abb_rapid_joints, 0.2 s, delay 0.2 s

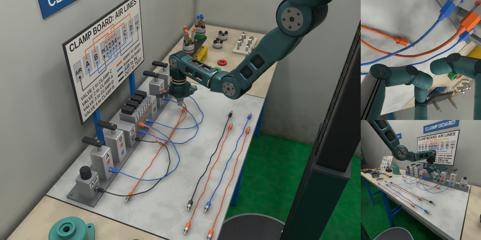R joints 18 24 72 4 -98 60, 508 -207 88, 13 -56 -82, 18 -80 58, 18, tips 0 7 128, 19 11 136, -20 11 136. Torso joints 840. Base. Camera 29 923 973, 31 -71 -64, -92 -40 0
MoveAbsJ [17.8,23.7,72.0,4.0,-98.4,59.8], vmax, fine, tool0;
g_MoveTo 18.2;
Set_thumb [0.0,7.2,127.8];
Set_index [19.3,11.1,136.4];
Set_middle [-19.7,11.4,136.4];
Set_torso [839.8];
Set_base [0.0,0.0,0.0];

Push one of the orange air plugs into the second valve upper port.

g_MoveTo 30.9;
Set_thumb [0.0,27.8,107.2];
Set_index [19.3,10.8,136.3];
Set_middle [-19.6,10.9,136.2];
